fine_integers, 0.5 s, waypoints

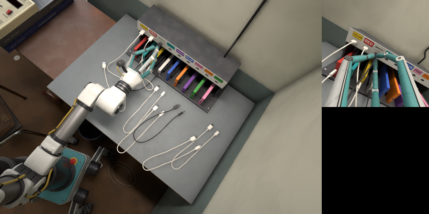R 636 -338 146, 97 -22 -7, -22 -97 0, 5, tips 0 -9 200, 8 4 200, -8 4 200. Base. Camera 180 -464 841, 32 3 -95, 33 -94 8
63595,-33776,14630,21747,-2521,20362,521,0,-906,19958,782,437,19997,-788,436,19964,0,0,0

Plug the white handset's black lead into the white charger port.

64179,-34155,14720,21748,-2523,20363,550,0,-915,19955,801,449,20007,-840,448,19977,-2,3,0
